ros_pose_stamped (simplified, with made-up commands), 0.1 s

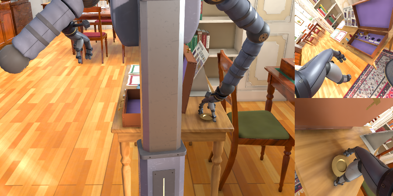R 379 -344 14, 1 0 -100, 93 38 1, 95, tips 16 -9 124, 23 101 125, 6 102 125, -10 40 66, -21 39 59. L 331 268 377, 0 0 -100, -86 51 0, 52, tips 15 -13 125, 23 -81 126, 6 -80 125, -10 -40 66, -22 -39 59. Base. Camera -1038 172 742, 91 -13 -39, -14 -99 -2
right_pose: {position: {x: 0.3791, y: -0.3442, z: 0.0140}, orientation: {x: 0.558, y: 0.830, z: 0.004, w: 0.002}}
right_gripper: {position: 0.0953}
right_thumb: {thumb_x: 0.0156, thumb_y: -0.0088, thumb_z: 0.1240}
right_index: {index_x: 0.0234, index_y: 0.1007, index_z: 0.1253}
right_middle: {middle_x: 0.0060, middle_y: 0.1023, middle_z: 0.1251}
right_ring: {ring_x: -0.0099, ring_y: 0.0400, ring_z: 0.0657}
right_little: {little_x: -0.0215, little_y: 0.0390, little_z: 0.0594}
left_pose: {position: {x: 0.3309, y: 0.2683, z: 0.3768}, orientation: {x: 0.495, y: -0.869, z: -0.001, w: 0.001}}
left_gripper: {position: 0.0521}
left_thumb: {thumb_x: 0.0154, thumb_y: -0.0135, thumb_z: 0.1247}
left_index: {index_x: 0.0233, index_y: -0.0807, index_z: 0.1259}
left_middle: {middle_x: 0.0062, middle_y: -0.0804, middle_z: 0.1252}
left_ring: {ring_x: -0.0098, ring_y: -0.0403, ring_z: 0.0656}
left_little: {little_x: -0.0216, little_y: -0.0386, little_z: 0.0590}
base: {forward: 0.0000, left: 0.0000, turn_left: 0.000}

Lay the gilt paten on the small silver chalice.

right_pose: {position: {x: 0.3807, y: -0.3448, z: 0.0140}, orientation: {x: 0.558, y: 0.830, z: 0.004, w: 0.002}}
right_gripper: {position: 0.0842}
right_thumb: {thumb_x: 0.0146, thumb_y: -0.0018, thumb_z: 0.1240}
right_index: {index_x: 0.0234, index_y: 0.0957, index_z: 0.1253}
right_middle: {middle_x: 0.0060, middle_y: 0.0972, middle_z: 0.1251}
right_ring: {ring_x: -0.0099, ring_y: 0.0399, ring_z: 0.0657}
right_little: {little_x: -0.0212, little_y: 0.0390, little_z: 0.0595}
left_pose: {position: {x: 0.3309, y: 0.2684, z: 0.3767}, orientation: {x: 0.495, y: -0.869, z: -0.001, w: 0.001}}
left_thumb: {thumb_x: 0.0154, thumb_y: -0.0136, thumb_z: 0.1247}
left_middle: {middle_x: 0.0063, middle_y: -0.0807, middle_z: 0.1251}
left_little: {little_x: -0.0214, little_y: -0.0386, little_z: 0.0591}
